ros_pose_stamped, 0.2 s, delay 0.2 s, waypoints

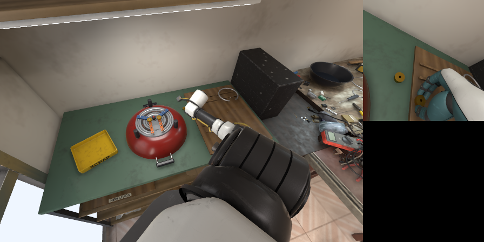R 388 -629 27, 0 0 -100, 55 -83 0, 17, tips 14 29 124, 23 62 125, 6 62 125, -10 43 56, -22 42 51. Base. Head -51 51. Camera 38 -65 732, 40 -49 -78, -78 -63 0
pose: {position: {x: 0.3885, y: -0.6285, z: 0.0275}, orientation: {x: 0.958, y: 0.288, z: -0.002, w: 0.001}}
gripper: {position: 0.0173}
thumb: {thumb_x: 0.0141, thumb_y: 0.0295, thumb_z: 0.1243}
index: {index_x: 0.0231, index_y: 0.0620, index_z: 0.1254}
middle: {middle_x: 0.0058, middle_y: 0.0615, middle_z: 0.1248}
ring: {ring_x: -0.0101, ring_y: 0.0433, ring_z: 0.0558}
little: {little_x: -0.0217, little_y: 0.0418, little_z: 0.0512}
base: {forward: 0.0000, left: 0.0000, turn_left: 0.000}
head: {pan: -0.890, tilt: 0.888}

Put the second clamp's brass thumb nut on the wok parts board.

pose: {position: {x: 0.3883, y: -0.6288, z: 0.0266}, orientation: {x: 0.957, y: 0.290, z: -0.002, w: -0.001}}
gripper: {position: 0.0309}
thumb: {thumb_x: 0.0144, thumb_y: 0.0225, thumb_z: 0.1243}
index: {index_x: 0.0232, index_y: 0.0702, index_z: 0.1253}
middle: {middle_x: 0.0058, middle_y: 0.0691, middle_z: 0.1246}
ring: {ring_x: -0.0104, ring_y: 0.0427, ring_z: 0.0560}
little: {little_x: -0.0215, little_y: 0.0417, little_z: 0.0527}
base: {forward: -0.0001, left: 0.0000, turn_left: 0.000}
